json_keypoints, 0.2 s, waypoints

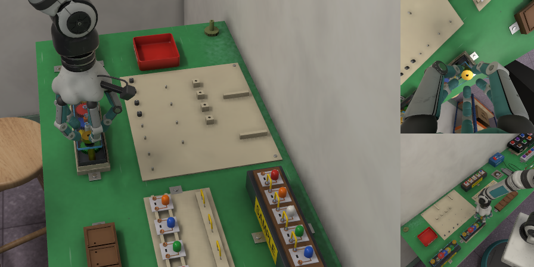R 382 -32 104, 0 0 -100, -92 39 0, 38, tips 0 -27 147, 26 -8 146, 16 22 147, -16 22 146, -26 -9 147. Base. Camera 64 -922 904, 41 63 -66, 85 -53 1
{"arm": {"points": [382.3, -32.8, 224.0, 409.2, -43.5, 104.0, 355.4, -21.1, 104.1], "thumb": [0.0, -27.2, 146.5], "index": [26.1, -8.3, 146.4], "middle": [16.1, 21.7, 146.5], "ring": [-16.4, 21.8, 146.4], "little": [-25.8, -8.6, 146.9]}, "base": [0.0, 0.0, 0.000]}

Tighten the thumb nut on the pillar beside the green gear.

{"arm": {"points": [381.9, -32.1, 218.7, 408.5, -42.5, 98.6, 355.1, -20.8, 98.8], "thumb": [0.0, -26.2, 146.5], "index": [26.0, -7.8, 146.6], "middle": [16.9, 22.1, 146.5], "ring": [-15.5, 21.8, 146.4], "little": [-26.4, -8.7, 146.5]}}
